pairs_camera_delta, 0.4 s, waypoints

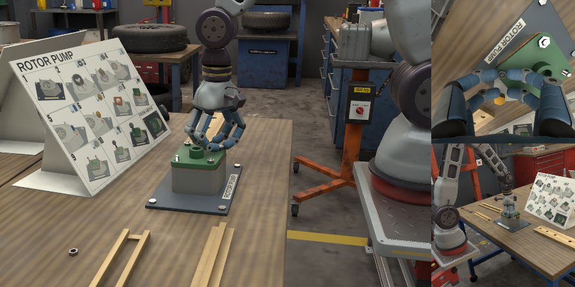R 0 10 932, -1 94 35, -82 19 -54, 11, tips 18 -15 131, 18 13 131, -18 13 130, -18 -13 131. Base. Camera 405, 1 -94 -34

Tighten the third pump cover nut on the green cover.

position x=+11 y=+0 z=+3 rotation rx=-0.8 ry=+33.7 rz=+12.8 grip=-11 thumb thumb_x=+0 thumb_y=+16 thumb_z=-10 index index_x=+0 index_y=-22 index_z=-15 middle middle_x=+0 middle_y=-21 middle_z=-15 ring ring_x=+0 ring_y=+21 ring_z=-15 | base forward=+0 left=+0 turn_left=+0.0
